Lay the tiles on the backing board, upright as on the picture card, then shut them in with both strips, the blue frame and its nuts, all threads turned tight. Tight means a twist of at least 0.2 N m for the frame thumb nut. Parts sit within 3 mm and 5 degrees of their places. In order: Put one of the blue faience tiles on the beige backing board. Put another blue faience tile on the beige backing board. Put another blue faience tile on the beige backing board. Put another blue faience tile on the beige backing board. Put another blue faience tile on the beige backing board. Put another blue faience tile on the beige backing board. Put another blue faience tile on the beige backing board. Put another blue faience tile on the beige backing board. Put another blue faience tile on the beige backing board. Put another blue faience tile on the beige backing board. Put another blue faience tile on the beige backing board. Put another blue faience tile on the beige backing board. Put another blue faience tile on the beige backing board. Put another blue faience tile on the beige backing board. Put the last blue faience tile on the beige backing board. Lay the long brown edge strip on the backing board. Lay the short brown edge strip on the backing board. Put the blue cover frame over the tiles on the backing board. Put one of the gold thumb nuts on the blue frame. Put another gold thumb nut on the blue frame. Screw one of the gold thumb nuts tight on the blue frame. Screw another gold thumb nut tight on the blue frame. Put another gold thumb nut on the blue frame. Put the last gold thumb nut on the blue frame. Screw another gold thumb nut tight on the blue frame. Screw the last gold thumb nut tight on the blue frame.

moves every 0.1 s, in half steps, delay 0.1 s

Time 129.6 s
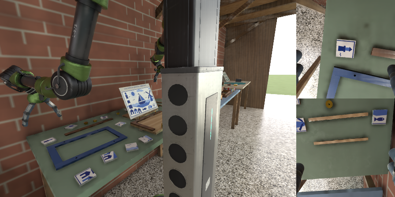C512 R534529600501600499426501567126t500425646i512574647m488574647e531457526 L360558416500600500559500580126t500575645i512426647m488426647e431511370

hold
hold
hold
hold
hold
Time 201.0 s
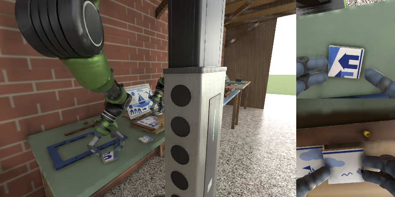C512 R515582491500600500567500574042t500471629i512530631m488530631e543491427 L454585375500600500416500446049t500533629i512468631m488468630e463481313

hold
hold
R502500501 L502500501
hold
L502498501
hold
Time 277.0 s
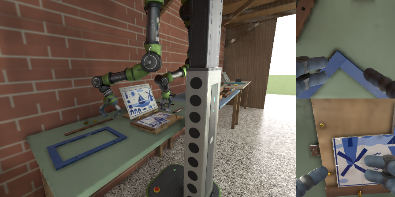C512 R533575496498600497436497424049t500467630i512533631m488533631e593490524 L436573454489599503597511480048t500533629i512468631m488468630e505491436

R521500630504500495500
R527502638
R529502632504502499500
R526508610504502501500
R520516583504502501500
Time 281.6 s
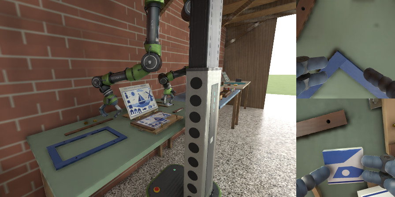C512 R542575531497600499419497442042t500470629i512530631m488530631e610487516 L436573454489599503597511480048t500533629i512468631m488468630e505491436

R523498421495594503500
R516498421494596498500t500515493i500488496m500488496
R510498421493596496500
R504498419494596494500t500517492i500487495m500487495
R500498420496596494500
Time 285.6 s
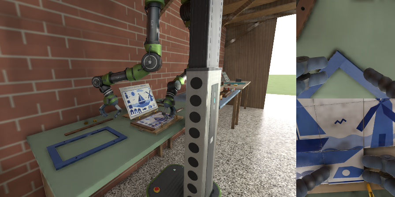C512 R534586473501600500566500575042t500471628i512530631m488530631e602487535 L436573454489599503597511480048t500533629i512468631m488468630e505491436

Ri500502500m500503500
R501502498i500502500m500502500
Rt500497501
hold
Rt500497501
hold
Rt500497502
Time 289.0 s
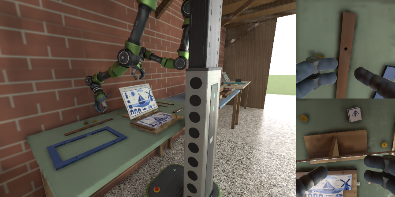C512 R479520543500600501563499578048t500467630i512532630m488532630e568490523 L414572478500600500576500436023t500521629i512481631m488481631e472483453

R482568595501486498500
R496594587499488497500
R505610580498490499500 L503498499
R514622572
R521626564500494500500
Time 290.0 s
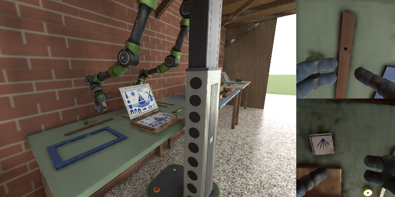C512 R481567578501600498553501585048t500467630i512532630m488532630e553484540 L415572478500600500576500436023t500521629i512481631m488481631e473483453

R509528516
R504510506
R504502501502502501500
hold
hold
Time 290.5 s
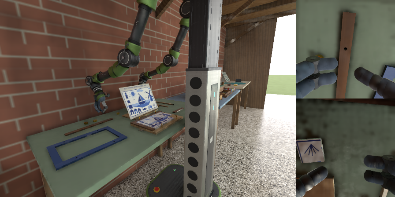C512 R482573581501600499553500585048t500467630i512532630m488532630e551482544 L415572478500600500576500436023t500521629i512481631m488481631e473483453

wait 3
L503498499
hold
hold
B500504500
L503498499 B500515500
B500530500
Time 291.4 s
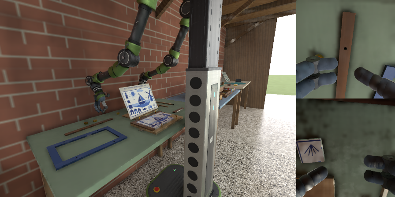C512 R482573580500600499554500584048t500467630i512532630m488532630e551482543 L414572477500600500576500436023t500521629i512481631m488481631e472483453

B500540500
B500541500
B500534500
L504496501 B500521500
hold
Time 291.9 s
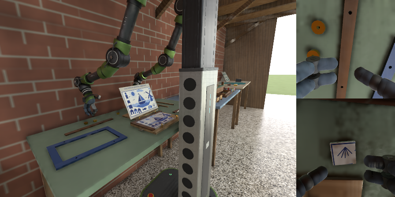C512 R468573565501600500554499584048t500467630i512532630m488532630e538482529 L401573462501600500577500436023t500521629i512481631m488481631e460483439

hold
hold
hold
hold
hold
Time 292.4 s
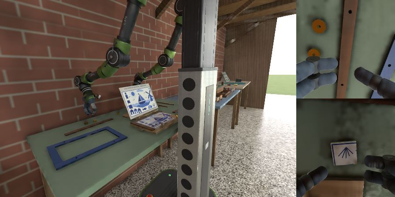C512 R469573567500600499554501584048t500467630i512532630m488532630e537482528 L402571464500600499576500435023t500521629i512481631m488481631e459483438

hold
hold
hold
hold
hold
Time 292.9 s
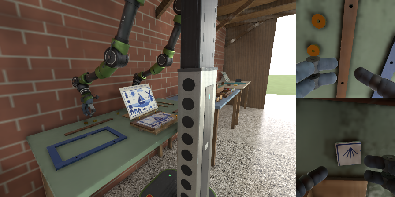C512 R468573565501600500554500584048t500467630i512532630m488532630e537482528 L400572462500600500576500436023t500521629i512481631m488481631e459483437

hold
R501502498 L501502498
R501512498e497512503 L501512498e497512503
R503522499e497524503 L503522499e497524503
R503524499e497528501 L503524499e497528501
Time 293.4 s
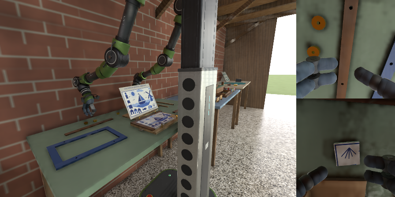C512 R468574565501600499554500584048t500467630i512532630m488532630e537483528 L401573462500600500576500436023t500521629i512481631m488481631e459483438

L502514501
hold
hold
hold
hold
L503498499
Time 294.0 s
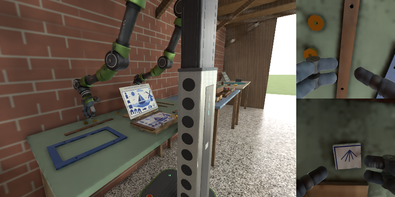C512 R468577565501600499554500584048t500467630i512532630m488532630e537486528 L401576462500600500576500436023t500521629i512481631m488481631e459487437

R502500501
R504502501 L503500499
R506506502 L502504501
R508516501 L504516501
R508526501 L503528503
R508538501 L504540501
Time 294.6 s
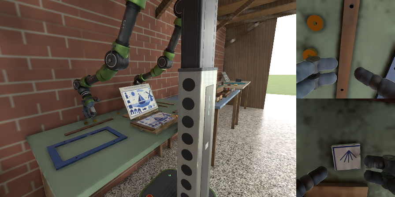C512 R469578566500600499554500584048t500467630i512532630m488532630e537486529 L401577462500600500576500436023t500521629i512481631m488481631e458487438

R504544501 L502548501
R502544501 L503546499
R503538499 L500538500
R503524499 L503524499
R503512499 L503514499
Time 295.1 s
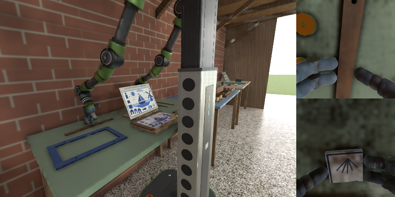C512 R469588566501600499554500584048t500467630i512532630m488532630e531482534 L401588463500600500576500436023t500521629i512481631m488481631e451482442

hold
hold
hold
Ri500495500m500496500 Lt500496500i500504500m500504500
Rm500495500 Li500505500m500505500
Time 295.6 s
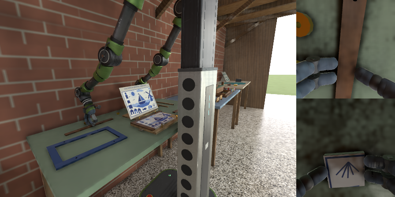C512 R469590566500600499554500584049t500467630i512533630m488532630e529480536 L401590463500600500576500436023t500521629i512481631m488481631e448481443

Ri500499500m500498500 Lt500495500i500505500m500505500
R503498497t500505498i500498499 Lt500500501i500501500m500501500
Rt500506498m500499499 Lt500497498i500502498m500502498
Lt500496498i500503498m500503498
R503496499i500498500m500498500
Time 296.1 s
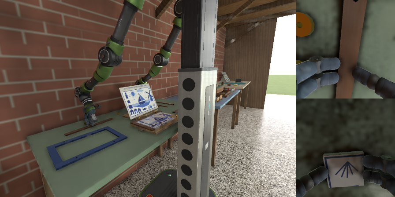C512 R469590566500600499554500584045t500469629i512530630m488530630e529480536 L401589463500600500576500436016t500517629i512484631m488484631e448481443

Ri500497500m500497500 Li500504499m500504499
Rt500502500 Lt500496499
Rt500503499i500496499m500497499 Lt500495498m500505498
Rt500505499m500496499 Li500505498
Ri500496499
Rt500506499i500495499m500495499 Lt500494497i500506497m500506497
Rt500506498
Rt500507498i500494498m500494498 Lt500493497i500507497m500507497
R503496499 Lt500492496
R503490499t500508497i500493498m500493498 L503496499
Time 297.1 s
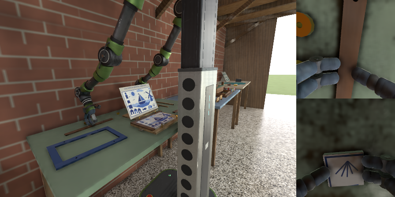C512 R469589566500600499554500584042t500470629i512530631m488530631e530481535 L401589463500600500576500435015t500516629i512484631m488484631e448481443

R501484498 L503490499t500491495i500508496m500508496
R500464500t500510496i500492497m500492497 L503474499
R501438498 L503452499
R508428503500496500500 L506438494500504500500t500489494i500509495m500509495
R518440508502490501500t500512495i500491497m500491497 L511434491501510503500
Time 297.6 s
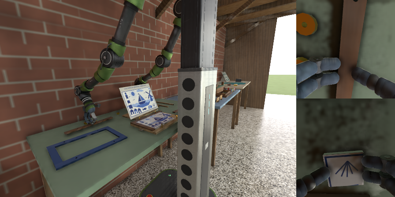C512 R469584566500600499554500584042t500470629i512530631m488530631e535484531 L401586463500600500576500436015t500517629i512484631m488484631e453484441

R538462524503476499500 L522448484503514505500
R562480542503458499500t500513495i500490497m500490497 L540466476504518508500t500488493i500510495m500510495
R588488559503442499500 L558482467506518508500
R611492571503430499500t500514494i500489496m500489496 L574490457506518508500t500487492i500511494m500511494
R625492572504422501500 L583492454504514508500
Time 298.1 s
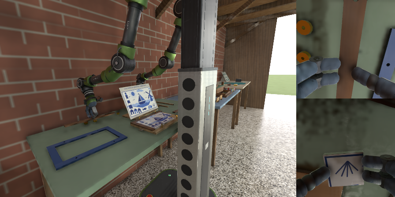C512 R479575573500600501532499595042t500471629i512530631m488530631e540487530 L407575459496600503569504428015t500517629i512484631m488484631e470492432

R632492570508418503500t500515493i500488495m500488495 L589492450504510508500t500486492i500512494m500512494
R634494560509416503500 L592490453502506507500
R634498548514414503500 L592490453503500505500t500485490i500513493m500513493
R630500523515414501500t500517492i500487495m500487495 L591492455501496503500
R620500494514416496500 L588492458501492503500
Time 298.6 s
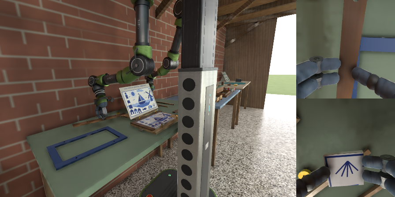C512 R508574588494600507469492595042t500471629i512530631m488530631e549489532 L427573448491599506563510423015t500517629i512485631m488485631e495495419

R612498462509416492500i500486495m500486495 L580492464501488503500t500483489m500514493
R603496432502418488500t500518491i500485495 L565494471501486503500
R592492402497418484500i500485494m500485494 L547496480500484500500t500482488i500514492m500514492
R577490380495420484500t500519490i500484494 L531498489500484500500
R556488365494418485500 L518498498500486500500
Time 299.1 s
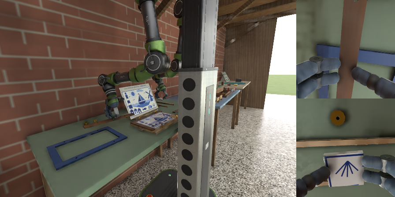C512 R534573579493600507417491555042t500471629i512530631m488530631e562495511 L443572441488599506570512429015t500517629i512485631m488485631e511493410

R534488357494416487500t500520489m500484493 Lt500481487i500515491m500516491
R511488356494412487500t500521489i500483493m500483493 L503500499
R486490360494408492500 Lt500480486i500516491
R465496366495406496500
R451500371496404501500 Lt500479485i500517490m500517490
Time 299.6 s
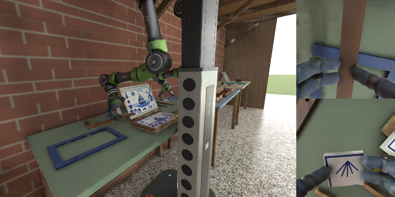C512 R540571547502600500401502490042t500471629i512530631m488530631e582493488 L445572440488599505574512434015t500517629i512485631m488485631e513493410

R447504383497410503500
R450504399497422503500
R461504423497442503500
R474502451497464503500
R487502475497482503500
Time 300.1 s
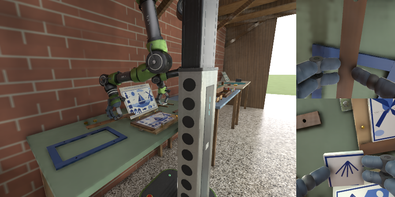C512 R529571522502600501428502431042t500471629i512530631m488530631e597490498 L446572440488599505574512434015t500517629i512485631m488484631e513493410

hold
hold
R498500499
hold
hold
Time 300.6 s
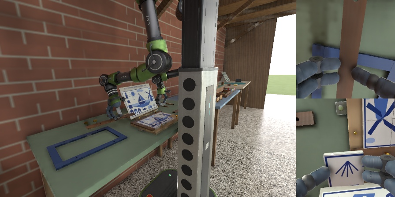C512 R527571519501600500434500425042t500471629i512530631m488530631e597490500 L445572440488599505574512434015t500517629i512485631m488484631e513493410

hold
hold
L500500500
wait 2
B497502500
B486506500
R499498496 B472510500
